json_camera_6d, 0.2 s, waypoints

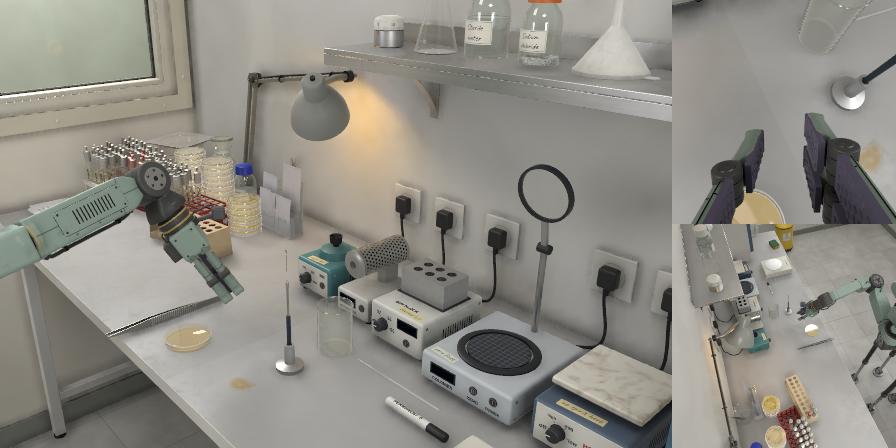R -205 119 1251, 55 78 31, 25 19 -95, 30. Camera 1494, 0 -93 -37
{"arm": {"position": [-0.205, 0.119, 1.251], "rotation": [0.796, -0.599, 0.091, 0.253, 0.193, -0.948], "gripper": 0.030}}

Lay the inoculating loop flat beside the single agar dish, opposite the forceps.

{"arm": {"position": [-0.189, 0.125, 1.205], "rotation": [0.704, -0.701, -0.119, 0.107, 0.270, -0.957], "gripper": 0.030}}
